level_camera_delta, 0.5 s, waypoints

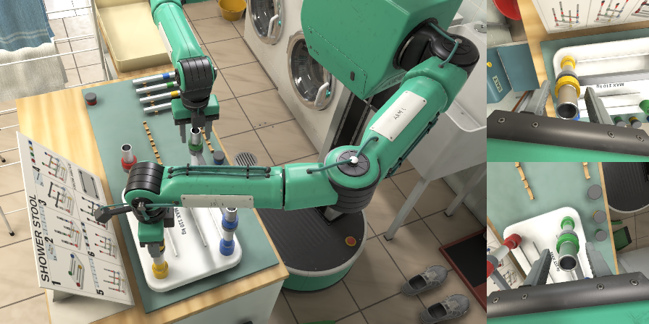R -55 839 748, 0 100 0, 96 0 27, 54. L -123 858 448, 0 100 0, -11 0 99, 54. Base. Camera 1906, 7 78 62, 100 -8 0

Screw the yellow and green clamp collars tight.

R500523501500476500500 L501504500500492500500 B500500500
